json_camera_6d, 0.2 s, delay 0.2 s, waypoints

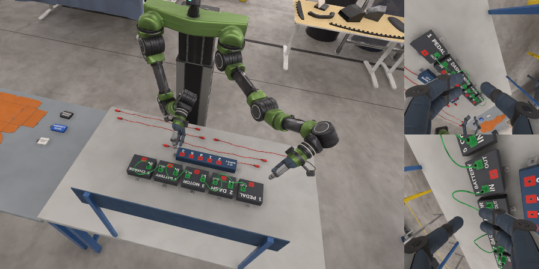R -126 49 1179, -13 92 36, 35 -29 89, 23, tips 0 -21 145, 12 19 146, -12 20 146. L 284 156 922, -48 61 63, -62 27 -74, 26, tips 0 22 146, 12 -21 147, -12 -21 147. Base. Camera 1203, 8 -63 -78
{"right": {"position": [-0.126, 0.049, 1.179], "rotation": [-0.926, -0.243, 0.288, 0.354, -0.295, 0.888], "gripper": 0.023, "thumb": [0.000, -0.021, 0.145], "index": [0.012, 0.019, 0.146], "middle": [-0.012, 0.020, 0.146]}, "left": {"position": [0.284, 0.156, 0.922], "rotation": [0.616, 0.747, -0.251, -0.623, 0.266, -0.735], "gripper": 0.026, "thumb": [0.000, 0.022, 0.146], "index": [0.012, -0.021, 0.147], "middle": [-0.012, -0.021, 0.147]}, "base": [0.000, 0.000, 0.000]}

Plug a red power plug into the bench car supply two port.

{"right": {"position": [-0.044, 0.052, 1.259], "rotation": [-0.949, -0.315, -0.028, 0.152, -0.532, 0.833], "gripper": 0.023, "thumb": [0.000, -0.021, 0.146], "index": [0.012, 0.019, 0.146], "middle": [-0.012, 0.019, 0.146]}, "left": {"position": [0.266, 0.132, 0.870], "rotation": [0.606, 0.757, -0.244, -0.625, 0.263, -0.735], "gripper": 0.026, "thumb": [0.000, 0.022, 0.145], "index": [0.012, -0.021, 0.147], "middle": [-0.012, -0.021, 0.147]}, "base": [0.000, 0.000, 0.000]}
